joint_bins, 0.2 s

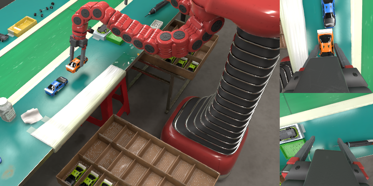R joints -60 26 37 10 11 -39 12, 673 -121 874, 16 -8 -98, -32 -95 2, 80. L joints 61 27 -29 7 -27 -37 76, 643 451 831, 1 30 -95, 100 -1 1, 53. Torso joints 544. Camera -217 1321 1945, 32 -58 -75, -86 -52 3

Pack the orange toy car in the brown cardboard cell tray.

129 128 128 128 128 128 128 255 167 123 109 130 108 127 113 138 128
